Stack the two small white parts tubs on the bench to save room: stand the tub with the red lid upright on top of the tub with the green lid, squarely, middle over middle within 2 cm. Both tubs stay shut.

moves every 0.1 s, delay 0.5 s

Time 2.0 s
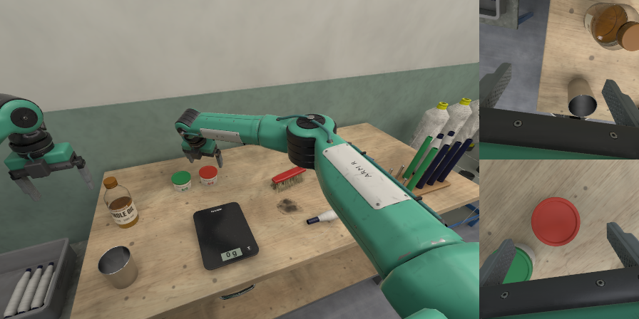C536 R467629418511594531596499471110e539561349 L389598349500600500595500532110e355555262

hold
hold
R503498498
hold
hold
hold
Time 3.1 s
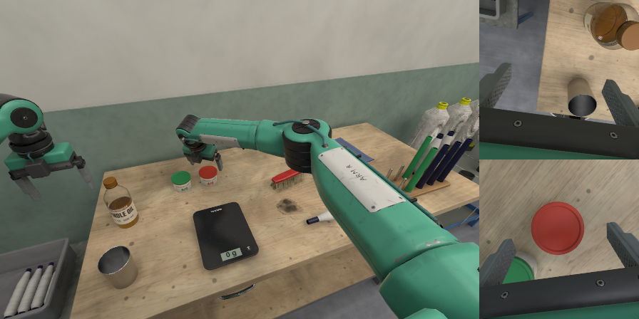C536 R468632419511594533595500469110e539562349 L389598349500600500595500532110e355555263

R503521505
R503514503
R503508502500501500500
R502504500
hold
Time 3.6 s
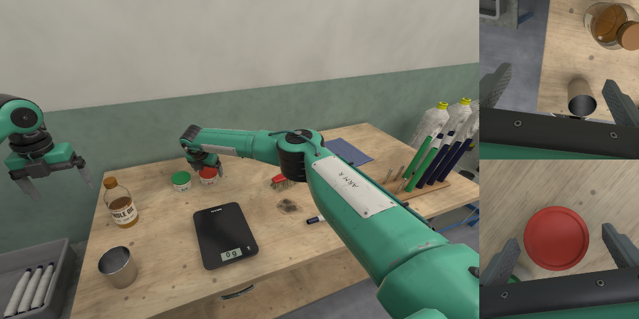C536 R469644421511594532595500469099e535570348 L389598349500600500595500532110e355555263

hold
R502498499501500500474
hold
hold
hold
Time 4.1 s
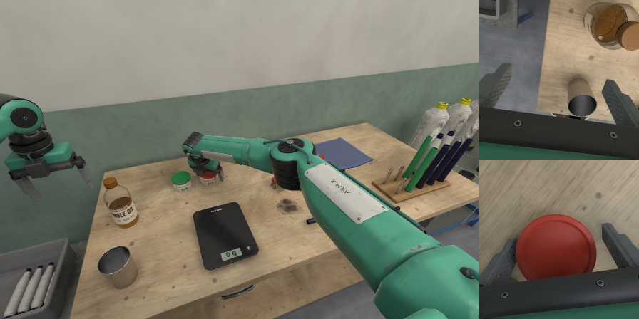C536 R469650423511594532595500468099e533573347 L389598349500600500595500532110e355555263

hold
R501498498500500500496
hold
R501499499
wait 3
R502489499500497500500
R501479499500495500500
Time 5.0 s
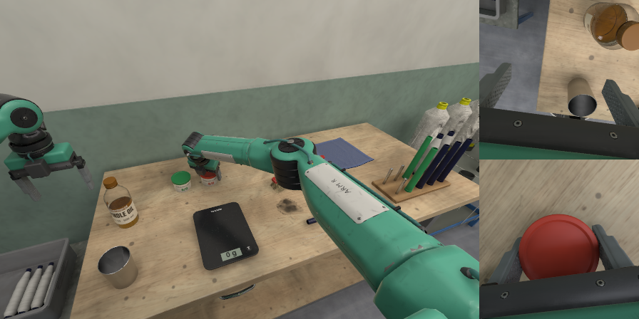C536 R469649423511594533595500468077e533573347 L389598349500600500595500532110e355555263

R500469498499493501500
R497463497499491501500
R484464494500489500500
R470469489500488500500
R459481485500487500500
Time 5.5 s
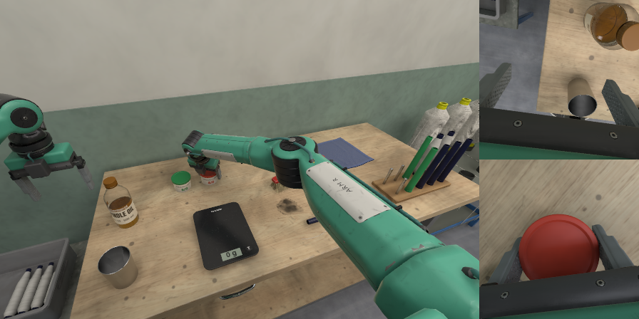C536 R469645423510594533596500472077e535571348 L389598349500600500595500532110e355555262

R455493484500487500500
R460502485500489500500
R469504488500492500500
R482506492500494501500
R492506495501496501500
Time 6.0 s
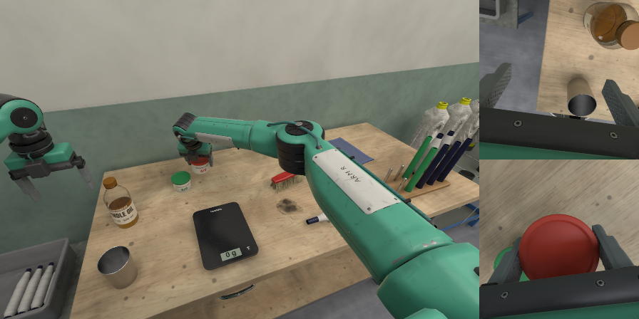C536 R457629419502594534600500493077e532562348 L389598349500600500595500532110e355555263

R498503497
hold
hold
R502499499
R502501500
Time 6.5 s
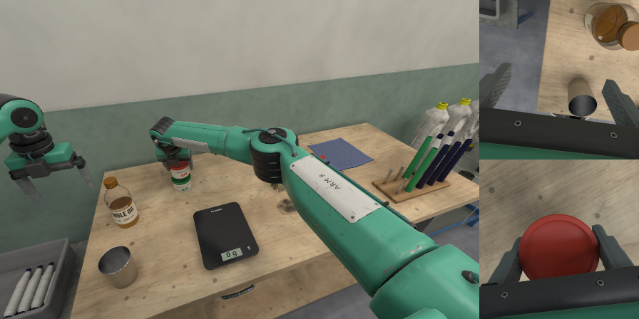C536 R442632414497594534600500507077e521565344 L389598349500600500595500532110e356555263

R503503500 L502499499
R503504500
R503505500
R502504499
R501502498500500500500
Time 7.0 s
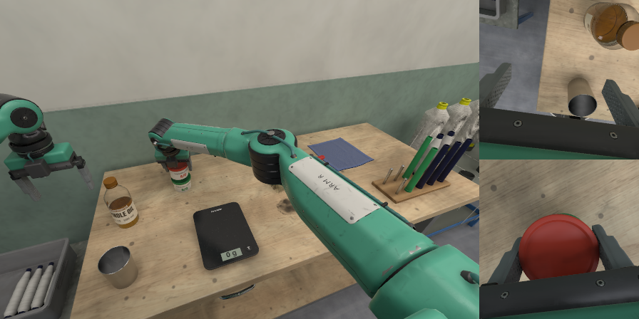C536 R441632414497594534600500507077e520566343 L389598349500600500595500532110e355555263

R501501498
hold
R502499499
hold
hold
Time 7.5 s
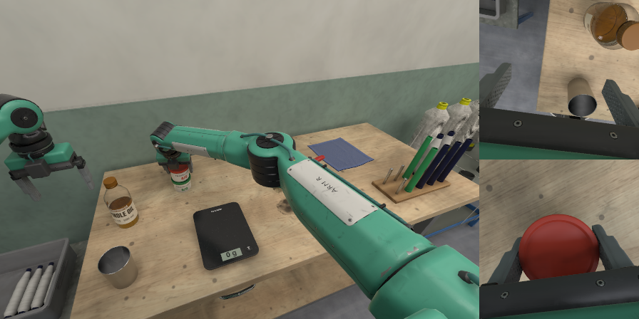C536 R441635414497594534600500507077e520567343 L389598349500600500595500532110e355555263

hold
hold
hold
R502499499500500500522
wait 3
R501498498500500500511
R502494496
R502487494
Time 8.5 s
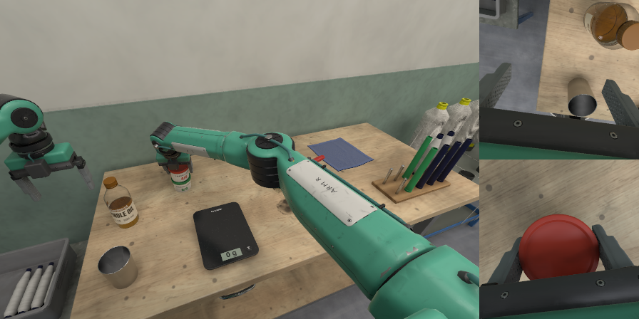C536 R441635415497594534600500507078e519567343 L389598349500600500595500532110e355555263

R503479492
R503473489
R503468487
R504465485
R505465484
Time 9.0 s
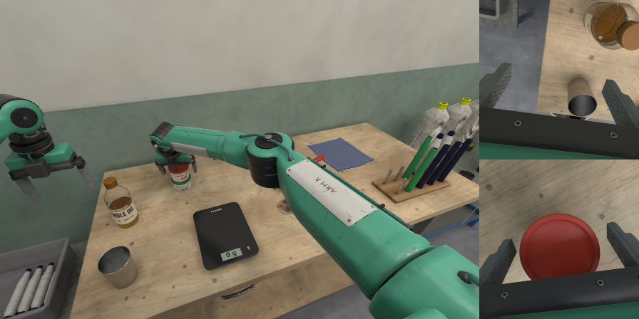C536 R441635414498594534600500507110e519567343 L389598349500600500595500532110e355555263

R506469484
R506476486
R506483489
R504490492
hold
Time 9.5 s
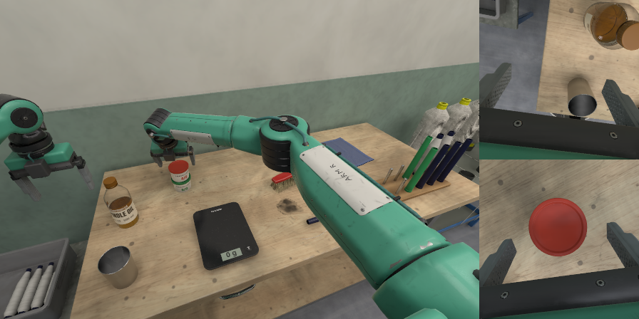C536 R442618407497594534600500507110e528555347 L389598349500600500595500532110e355555263

hold
hold
R502499499
hold
hold
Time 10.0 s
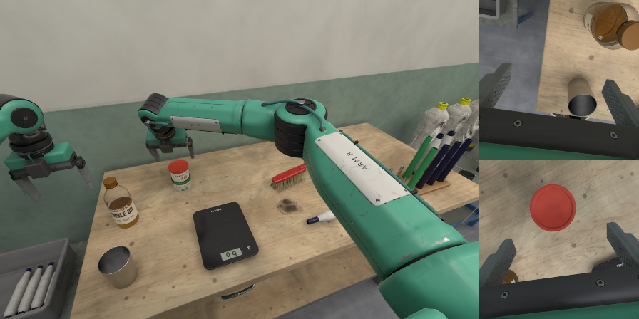C536 R444608402497594534600500508110e532550348 L389598349500600500595500532110e355555263

hold
hold
hold
hold
hold
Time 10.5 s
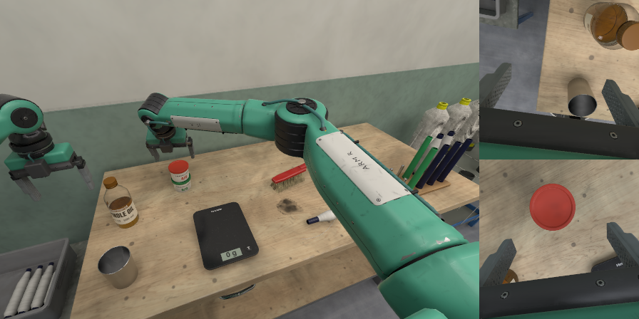C536 R444608402498594534600500507110e532550348 L389598349500600500595500532110e355555263

hold
hold
hold
hold
hold
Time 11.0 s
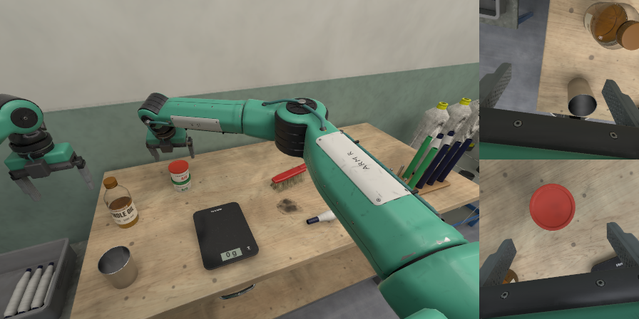C536 R444608402498594534600500507110e532550348 L389598349500600500595500532110e355555263

done
